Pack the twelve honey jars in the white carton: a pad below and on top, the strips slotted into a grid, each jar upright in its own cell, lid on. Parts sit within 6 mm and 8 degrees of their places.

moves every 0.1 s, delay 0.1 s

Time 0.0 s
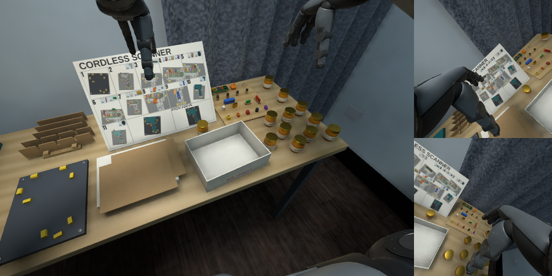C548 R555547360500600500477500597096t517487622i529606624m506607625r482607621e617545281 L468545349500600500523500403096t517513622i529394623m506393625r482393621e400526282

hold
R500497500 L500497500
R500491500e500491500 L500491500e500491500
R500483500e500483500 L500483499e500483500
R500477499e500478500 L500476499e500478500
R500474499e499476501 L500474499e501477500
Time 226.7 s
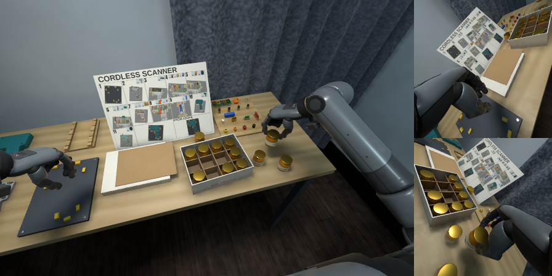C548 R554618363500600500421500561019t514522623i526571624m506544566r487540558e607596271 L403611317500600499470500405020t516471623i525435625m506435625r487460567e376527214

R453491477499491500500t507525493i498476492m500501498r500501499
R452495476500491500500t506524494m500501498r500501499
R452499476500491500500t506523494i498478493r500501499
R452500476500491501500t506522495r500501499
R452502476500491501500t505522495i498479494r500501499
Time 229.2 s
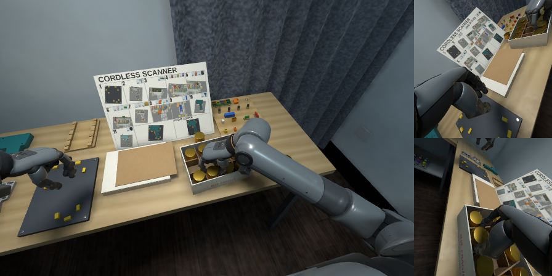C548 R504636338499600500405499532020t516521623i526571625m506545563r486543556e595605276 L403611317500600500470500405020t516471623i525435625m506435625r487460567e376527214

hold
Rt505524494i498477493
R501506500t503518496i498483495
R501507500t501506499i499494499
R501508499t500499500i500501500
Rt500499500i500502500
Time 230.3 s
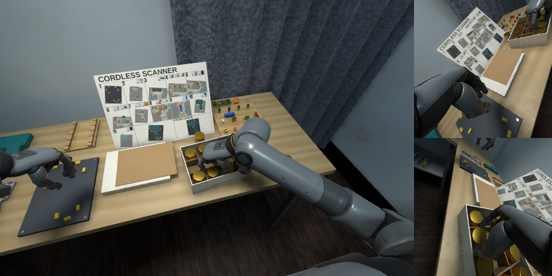C548 R505635338500600500405500532028t517516623i526576625m506545564r487542557e595605277 L403611317500600499470500405020t516471623i525435625m506435625r487460567e376527214

R519470503500506500500i500501500m500499507r500498506
R532477506500510500500t500501500i500499500m500500506r500499505
R543487508500513500500r500500504
R549495509500514500500e519494472
R551500509500514500500m500500501
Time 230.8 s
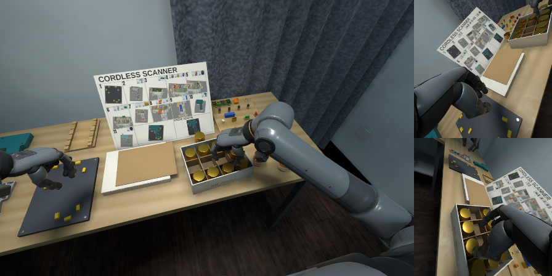C548 R521623341500600500412500547029t517515623i526578625m506544574r487540566e604600269 L403611317500600500470500405020t516471623i525435625m506435625r487460567e376527214

R551503509500515500500
R552505510500515499500
R551507510500515499500
R550509509500515499500
R550511509500515500500e501502478
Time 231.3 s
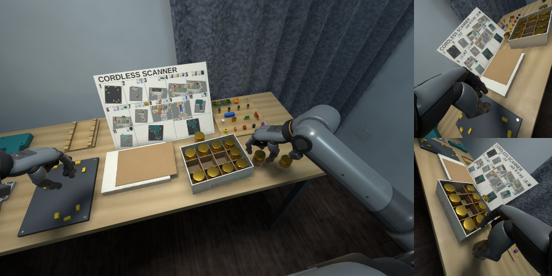C548 R549625346500600500429500570029t517515623i526578625m506544575r487540566e610598254 L403611317500600500470500405020t516471623i525435625m506435625r487460567e376527214

R548513509500514500500
R543514508500513499500
R531511506500510499500
R519508504500506499500
R508504502
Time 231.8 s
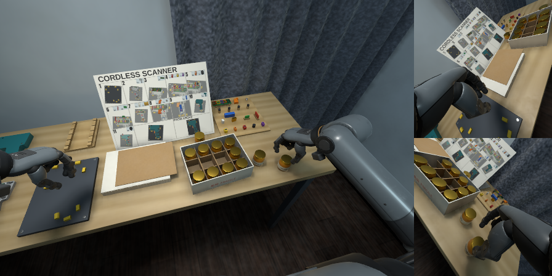C548 R571631350500600500447500585029t517515623i526578625m506544575r487540566e609598247 L403611317500600500470500405020t516471623i525435625m506435625r487460567e376526214

R502501500500501500500
hold
hold
R500502502t500497500i500502500
R500506503
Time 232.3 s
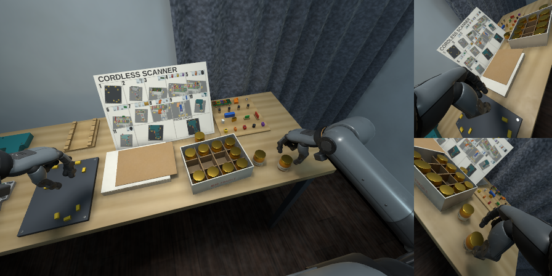C548 R572632350500600500448500585029t517515623i526578625m506544575r487540566e609599247 L403611317500600500470500405020t516471623i525435625m506435625r487460567e376526214

R501511503t500498500
R501515503
R501513502
R500509501501500499500
hold
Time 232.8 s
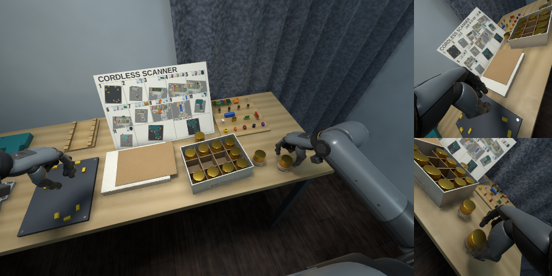C548 R573638352500600500448500585032t517513623i527580625m506544575r487540566e608600247 L403611317500600500470500405020t516471623i525435625m506435625r487460567e376526214

R500501499500500500500
hold
hold
R500501500t500503500i500497500
Rt500509500i499492500
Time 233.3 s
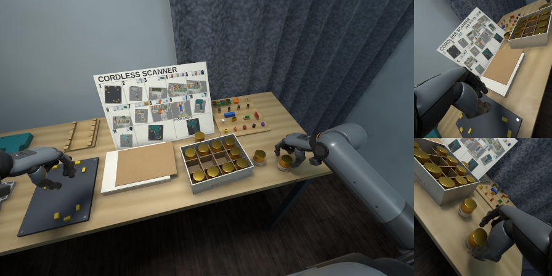C548 R572639352500600500448500585032t517513623i526579625m506544575r487540566e608600246 L403611317500600500470500405020t516471623i525435625m506435625r487460567e376526214

Rt500502500i500497500
Rt500508499i499493499m500500499r500500499
Rt501520496i498482495m500500497r500500497
R500498500t503530492i498472491
R500492500t503529492i498473491m500500497r500500497
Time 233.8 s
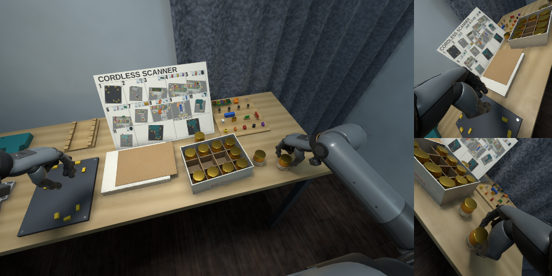C548 R572639352500600500448500585019t515522623i526571624m506544572r487540564e608600246 L403611317500600499470500405020t516471623i525435625m506435625r487460567e376527214

R500482500t505530491i498471490m500500497r500500497
R496469500m500500497
R490459500t507530491m500500497r500500497
R477460499500499500500t508529492i498473491m500500497
R464467498t508527492i498475491m500500497r500501497
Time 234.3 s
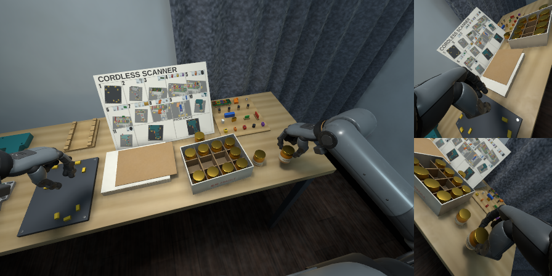C548 R567623352500600500448500585019t514522623i526571625m506544568r487540560e610597251 L402611317500600500470500405020t516471623i525435625m506435625r487460567e376527214

R454478497500499500500t507525493i498476492m500500497
R449486497500499500500t506523494i498478493m500500497
R446491496500498500500t506522495i498479494m500501498r500501499
R445494496t506521495i498480494
R445497496500499501500r500501499
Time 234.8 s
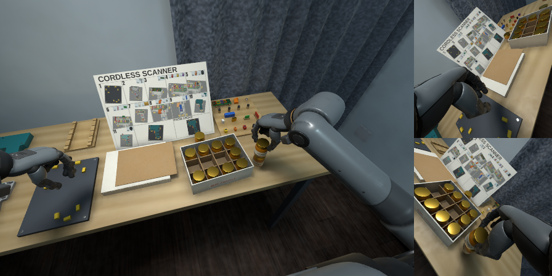C548 R540615350501600500446500584020t516521623i526571625m506545564r487542557e607598265 L403611317500600499470500404020t516471623i525435625m506435625r487460567e376527214

R445499496500499501500i498481494r500501499
R445500496i498480494
R445502496500498500500t504523494i498478493
R445503496t504524494i498477493
R446504496
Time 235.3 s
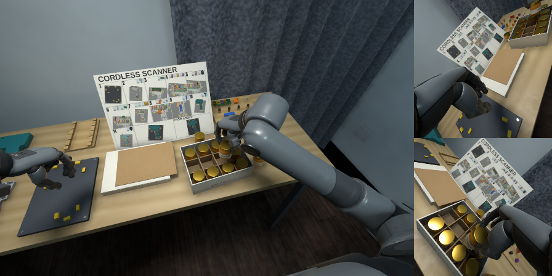C548 R509616348501600500444500583020t516521623i526571625m506545564r486543556e593602283 L403611317500600499470500404020t516471623i525435625m506435625r487460567e376526214

R448506496500499501500
R452507496500498500500t505523494i498478493
R465507497
R479506498
R491503499
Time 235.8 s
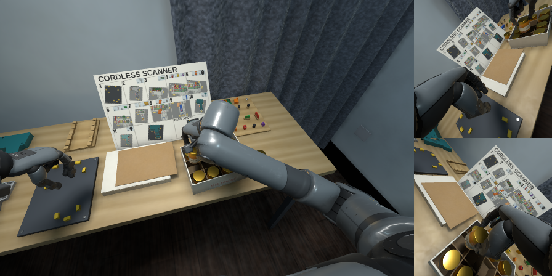C548 R488620346501600500442501582020t516522623i526571625m506545564r486543556e578606293 L403611317500600499470500405020t516471623i525435625m506435625r487460567e377526214

hold
hold
hold
R501505499
R502512499
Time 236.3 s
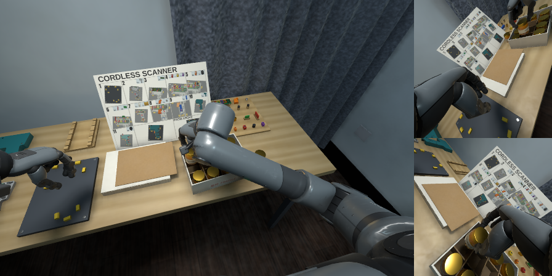C548 R487620346500600500442500582020t516522623i526571625m506545564r486543556e577606293 L403611317500600499470500405020t516471623i525435625m506435625r487460567e376526214

R503520499
R503526499
R501530499
R500529499
R500520499
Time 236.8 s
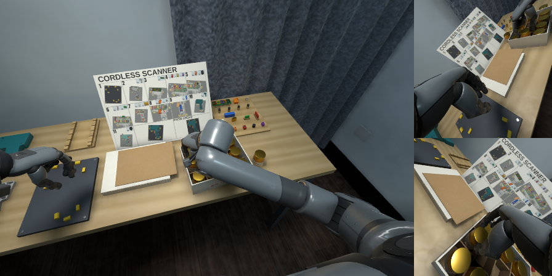C548 R487635346500600499442501582020t516522623i526571625m506545564r486543556e580609287 L403611317500600499470500405020t516471623i525435625m506435625r487460567e376527214

R500511500
hold
R501505499t506524493i498478493
R501505500
hold
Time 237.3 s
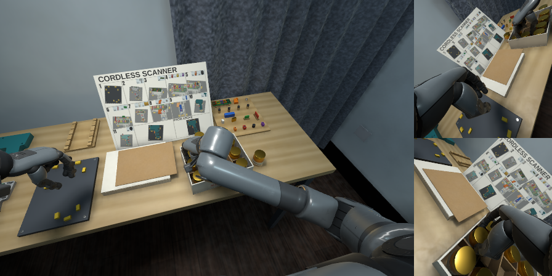C548 R487636346499600501442499582020t517521623i526570624m506545564r486543556e580610286 L403611317500600500470500404020t516471623i525435625m506435625r487460567e376527214

Rt504519496i499483496
R501507499t501507499i499494499
R501508500t499500500i500501500
Rt500499500i500502500
Rt500499500i500503501
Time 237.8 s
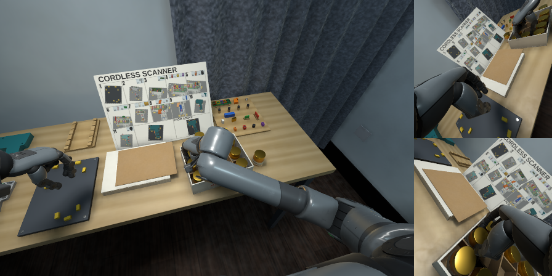C548 R487636347499600501442499582022t516519623i526571624m506545564r486543556e580610286 L403611317500600500470500405020t516471623i525435625m506435625r487460567e376527215

R501502499t500498500i500504501
R501496499t501495500i501507501m500500502r500499502
R502482500t501494500i501508501m500499505r500499505
R505468501500499500500m500498507r500498506
R515465503500498500500t500499500i500501500m500499507r500498506
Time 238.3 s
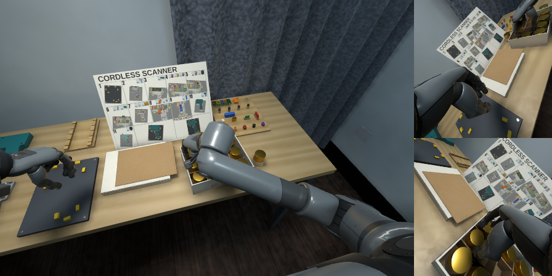C548 R489629346500600500442500581031t517514623i526579625m506544568r487541561e580608288 L403611317500600499470500405020t516471623i525435625m506435625r487460567e376526214

R526469505500498500500t500501500m500500506r500499505
R538478507499497500500r500500504
R546487508499496500500i500499500
R550493509500496500500
R550498509500496500500m500500501
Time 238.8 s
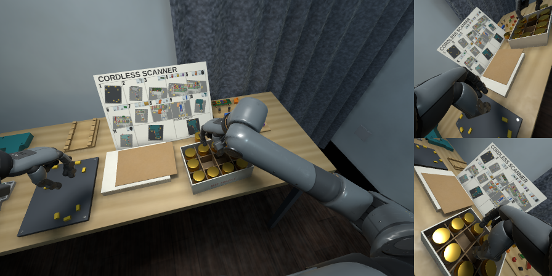C548 R509619350500600500437500578029t517514623i526578625m506544574r487540566e595601283 L403611317500600500470500405020t516471623i525435625m506435625r487460567e376526214

R550504509500496500500
R549509509500496500500
R548513509500496500500
R547517509500496499500
R543521508500496499500
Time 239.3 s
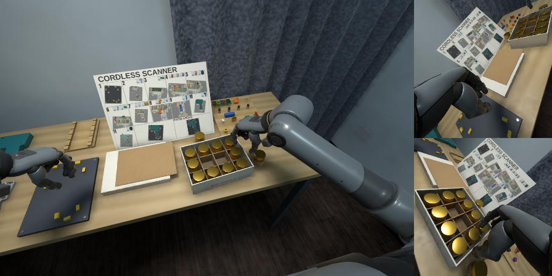C548 R536624355500600500431500572029t517514623i526577625m506544575r487540566e608594270 L403611317500600500470500405020t516471623i525435625m506435625r487460567e376526214

R538522506499496500500
R527518505
R515512503500499500500
R506506501
R502502500
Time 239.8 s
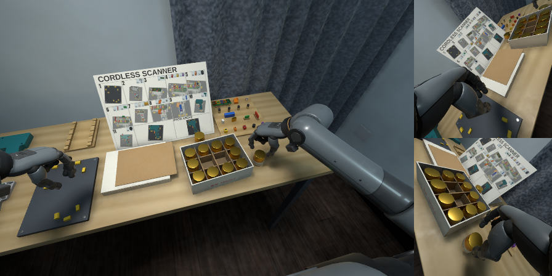C548 R549632357499600500428500569029t517514623i526577625m506544575r487540566e611593264 L403611317500600499470500404020t516471623i525435625m506435625r487460567e376526214

hold
hold
R500503501500500499500t500498500i500503500
R499506502
R499511502
R500514502
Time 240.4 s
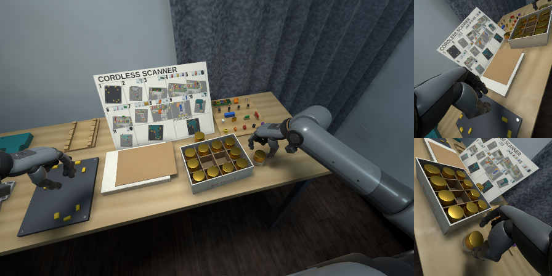C548 R549635358500600500428500569032t517513623i527580625m506544575r487540566e611593265 L403611317500600500470500405020t516471623i525435625m506435625r487460567e376526214

R500513501
R500509500
R500504500
hold
R500500500
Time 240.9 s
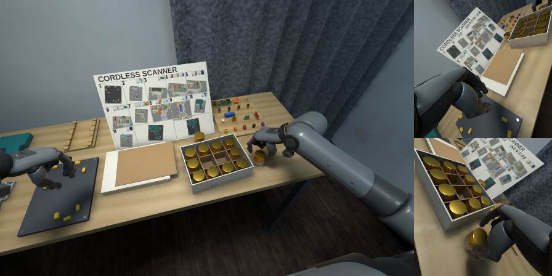C548 R549639358500600500428500569032t517513623i527580625m506544575r487540566e610595265 L403611317500600500470500405020t516471623i525435625m506435625r487460567e376526214

hold
Rt500503500i500497500
Rt500509500i499492500
R500501500t500504500i499494500
Rt500508499i499494499m500500499r500500499
Rt501516497i499486496m500500497r500500497
Rt503530492i498473491
R500498500t503530491i498472490m500500497r500500497
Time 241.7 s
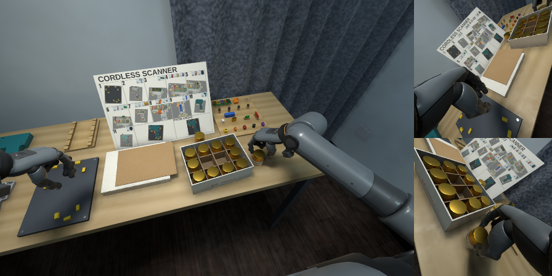C548 R549640358500600500428500569020t516521623i526572624m506544573r487540565e610595265 L403611317500600499470500405020t516471623i525435625m506435625r487460567e376527214

R500491500i498472490m500500497r500500497e499500500
R500481500t506529491i498472490m500500497r500500497
R497467500500499500500m500500497r500500497
R492456500500498500500t508529491i498471490m500500497r500500497
R480456499500497500500
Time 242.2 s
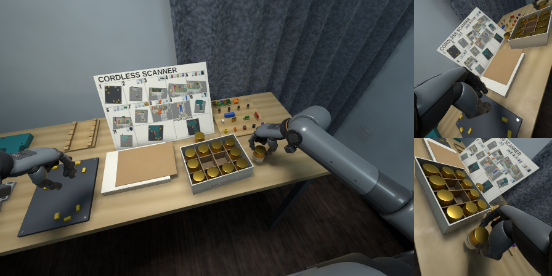C548 R548632358500600500427500569018t513523623i526571624m506544569r487540560e610593266 L403611317500600499470500404020t516471623i525435625m506435625r487460567e376527214

R467464498500497500500t508528492i498472491m500500497r500501498
R456478497500496500500t507527492i498474491m500500497
R449491496500496500500t507526493i498475492r500501499
R448502496500496501500t506524494i498477493m500501498r500501499
R452508497500496501500t506523494i498478493r500501499
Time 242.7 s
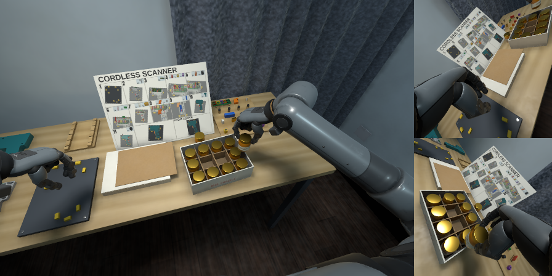C548 R526616356501600500423500563019t515522623i526571625m506544564r487542557e604593281 L403611317500600499470500404020t516471623i525435625m506435625r487460567e376527214

R466510497500497500500t505522494r500501499
R479509498500498500500i498479494
R491505499i498478493
hold
Rt505523494i498477493
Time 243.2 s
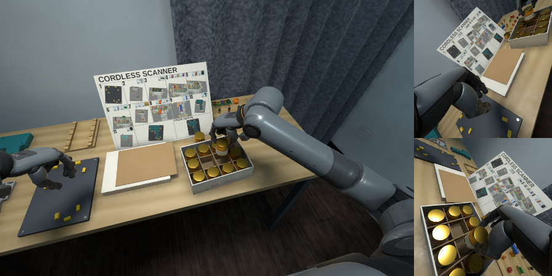C548 R513621355501600500420501560020t516522623i526572625m506545564r486543556e598596286 L403611317500600499470500405020t516471623i525435625m506435625r487460567e376527214

hold
R500501499
R500505498
R501510498
R501519499
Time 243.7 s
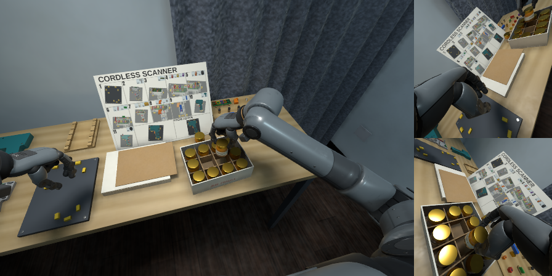C548 R513622355500600500420500560020t516522623i526572625m506545564r486543556e598596285 L403611317500600499470500404020t516471623i525435625m506435625r487460567e376527214

R501526499500499500500
R501530498
R500528499
R500520499
R500510500
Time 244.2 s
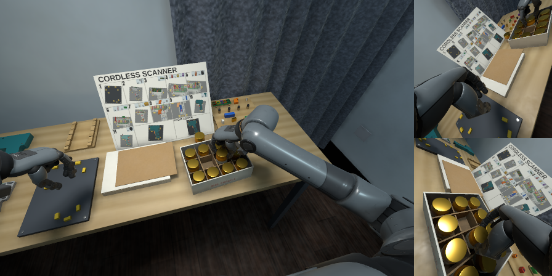C548 R513635354500600499420501559020t516522623i526572625m506545564r486543556e598600281 L403611317500600499470500405020t516471623i525435625m506435625r487460567e376527214

R500504500
hold
hold
hold
R500502500t505521495i498480494
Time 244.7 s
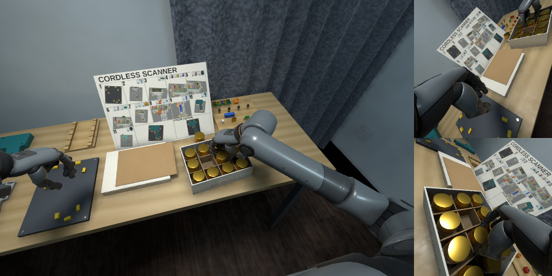C548 R513638355500600500420500559020t516522623i526571625m506545564r486543556e597600281 L403611317500600500470500404020t516471623i525435625m506435625r487460567e376527214

R500503500t502510498i499491498
Rt499500500i500501500
R500501501t500499500
R500496501t500499500i500502500
R500488501t500498500i500503500
R497476503500499500500t500497500i500504500
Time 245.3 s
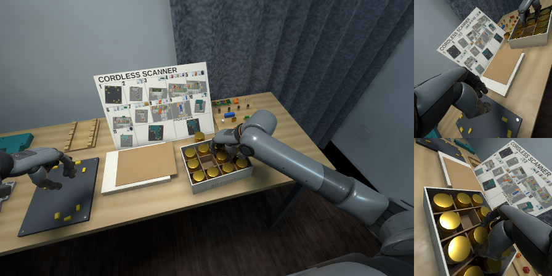C548 R513637355500600500420500560023t516519623i526573625m506545564r486543556e598600281 L403611317500600499470500404020t516471623i525435625m506435625r487460567e376527214

R494469507500497500500t500495500i500505500m500499505r500498504
R486473519500493500500i500503500m500498507r500499505
R477483530500489500500t500498500m500499507r500500506
R471494537500486500500t501500500m500500506r500499506
R468502540500485500500m500501504
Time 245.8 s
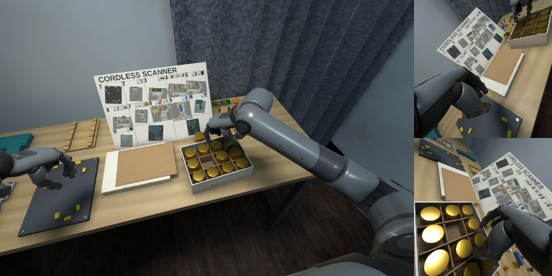C548 R505625365500600500413500548029t516515623i526578625m506543571r487542562e588595297 L403611317500600500470500404020t516471623i525435625m506435625r487460567e376527214

R470510539500485500500m500501503r500499503
R474515534500485501500r500500502
R482516523501489501500m500500501
R490513513501493500500
R496508505
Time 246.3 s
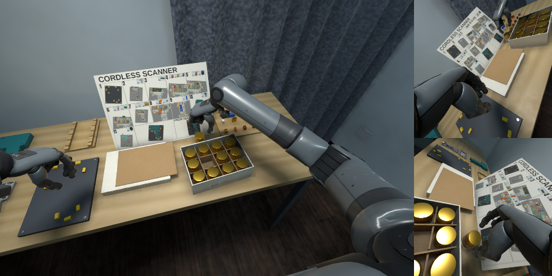C548 R492631381500600499403500525029t517515623i526578625m506544575r487540567e571590310 L403611317500600499470500404020t516471623i525435625m506435625r487460567e377527214

hold
hold
R501500500
hold
hold
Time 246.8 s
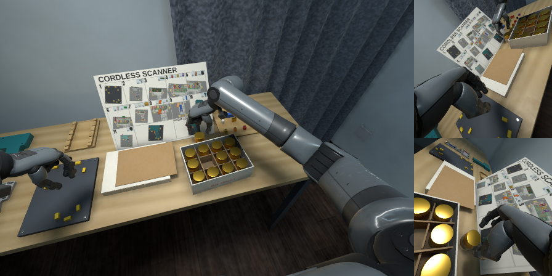C548 R491633382500600500403500524029t517515623i526578625m506544575r487540567e570591310 L403611317500600500470500404020t516471623i525435625m506435625r487460567e376527214

R499502499t500497500i500502500
R498506498
R498512498t500498500
R498515499501500500500
R499513499
R500509499
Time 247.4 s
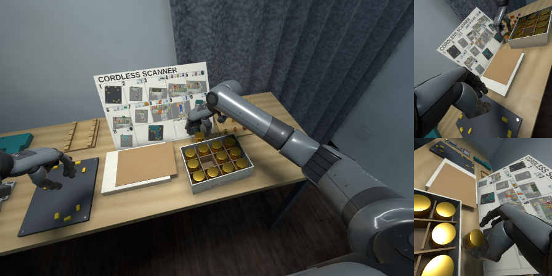C548 R490638382500600500403500524032t517513623i527579625m506544575r487540567e569593309 L403611317500600500470500405020t516471623i525435625m506435625r487460567e376527214

R500504500
R500501500
hold
hold
R500500500t500506500i500495500
R500501500t500512500i499489500
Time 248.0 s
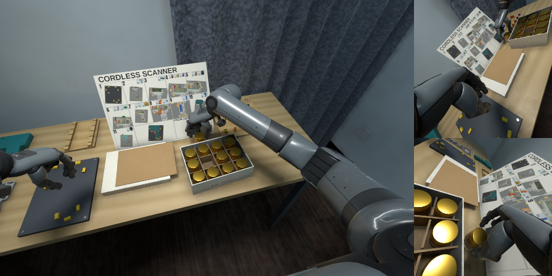C548 R490640382500600500403500524031t517514623i526579625m506544575r487540567e569593309 L403611317500600500470500405020t516471623i525435625m506435625r487460567e376527214

Rt500505500i500496500
Rt501512498i499490498m500500498r500500498
Rt502521495i499481495m500500497r500500497
R500499500t503528492i498474491m500500497
R500494500t503526493m500500497r500500497
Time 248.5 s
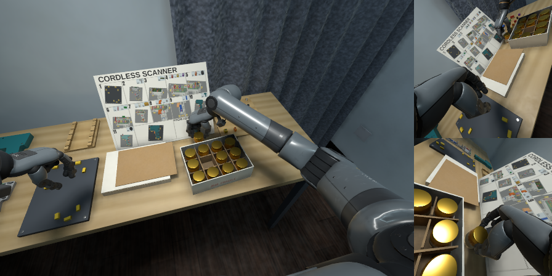C548 R490640382500600500403500524020t516522623i526572624m506544572r487541565e569593309 L403611317500600499470500405020t516471623i525435625m506435625r487460567e376527214

R500486500t505530491i498471490m500500497r500500497
R500473499500501501500m500500497r500500497
R500460498500503501500m500500497r500500497
R502453495500506500500m500500497
R503453489500509500500t508528492i498474491m500500497r500501497
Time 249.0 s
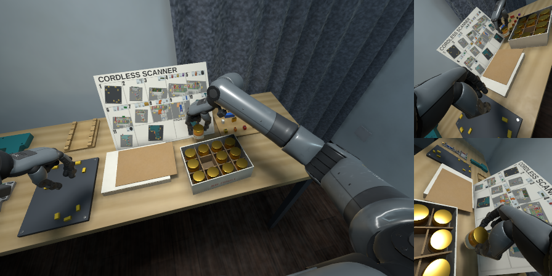C548 R490626381499600501404499527019t513522623i526571624m506544568r487541560e571591310 L403611317500600499470500405020t516471623i525435625m506435625r487460567e376527214

R506461478499511500500t508526493i498476492m500500497
R509471467499512500500t508524494i498477493r500501498
R512487459500512500500i498478493m500501498r500501499
R513501455500512500500t505523494r500501499
R512514457499511500500
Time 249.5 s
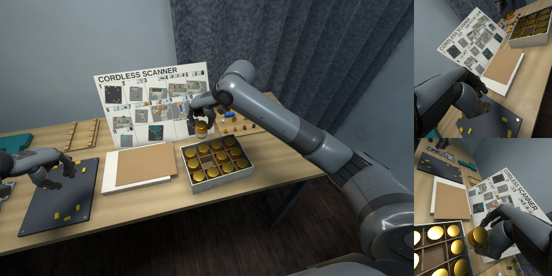C548 R496612363500600501413499549020t516522623i526571625m506545564r487542557e586592301 L403611317500600499470500405020t516471623i525435625m506435625r487460567e376527214

R510521464499510500500
R507521476499508499500
R504515487499505499500
R502508494
hold
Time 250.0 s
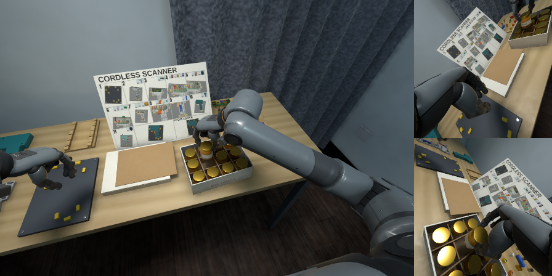C548 R500620351500600500420500560020t515522623i526571625m506545564r486543557e592597291 L403611317500600499470500405020t516471623i525435625m506435625r487460567e376527214

hold
hold
R501505500
R502511500t506523494
R502520499
R501526499
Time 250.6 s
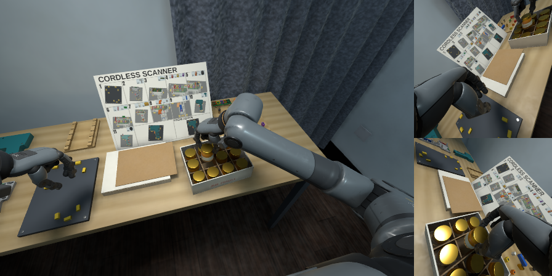C548 R500624351500600500420500560020t516522623i526571625m506545564r486543557e592599289 L403611317500600499470500405020t516471623i525435625m506435625r487460567e376527214

R501530500
R500529500
R500520499
R500510499
R500504500
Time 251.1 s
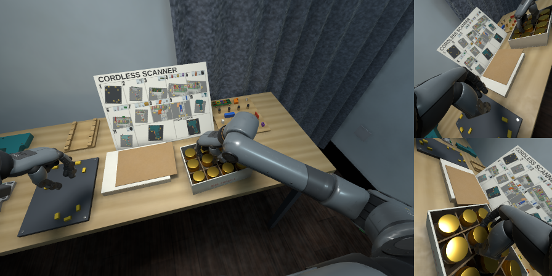C548 R500637351500600500420501560020t516522623i526571625m506545564r486543557e592602285 L403611317500600499470500404020t516471623i525435625m506435625r487460567e376527214

hold
hold
R501501501500500500500
hold
R500501500t504518496i498483495
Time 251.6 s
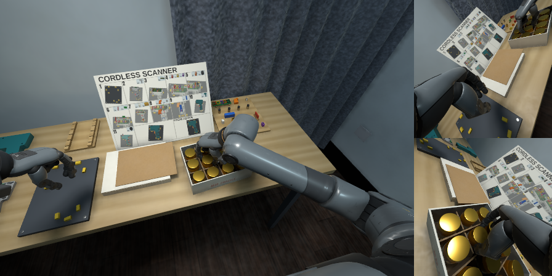C548 R500638351500600500420500560020t516522623i526571624m506545564r486543557e592602285 L403611317500600500470500404020t516471623i525435625m506435625r487460567e376527214

R500502500t501506499i499494499
Rt500499500i500501500
Rt500499500
R500501501t500498500i500502500
R500495501t500498500i500503500
R501486501t500494500i501507500m500500502r500499502
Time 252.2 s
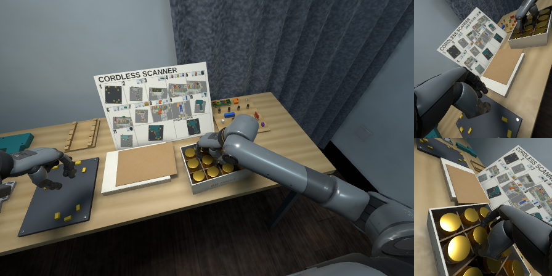C548 R500638351500600500420500560023t517519623i526572624m506545564r486543557e592602286 L403611317500600500470500405020t516471623i525435625m506435625r487460567e376527214

R504472501t500494500i501507500m500499505r500499505
R509463500500501500500t500497500i500503500m500498507r500499505
R521462499500503500500m500499507r500499506
R534467499500504500500t500501500m500500506r500499505
R544473500499505500500r500499504e526486483
